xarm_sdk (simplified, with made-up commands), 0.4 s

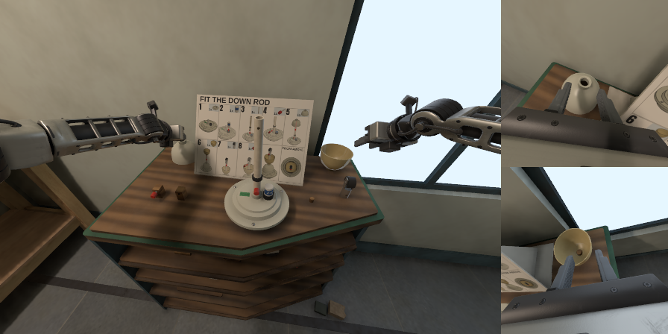R 642 -344 171, 69 8 -72, 0 -99 -11, 40. L 715 326 137, 81 11 -58, 13 -99 0, 48. Base. Head 3 38. Camera 126 4 464, 79 4 -62, 5 -100 0
right.set_servo_cartesian([641.6, -344.5, 170.9, -171.0, -43.5, -6.1])
right.set_gripper_position(306)
left.set_servo_cartesian([715.4, 325.9, 137.2, 179.6, -54.7, 8.1])
left.set_gripper_position(374)
base.move(0.0, 0.0, 0.0)
head.move(3.1, 38.0)

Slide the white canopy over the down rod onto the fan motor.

right.set_servo_cartesian([675.8, -357.7, 135.0, -170.5, -44.7, -7.7])
left.set_servo_cartesian([727.1, 325.5, 129.9, 179.4, -55.0, 8.4])
head.move(3.0, 38.0)
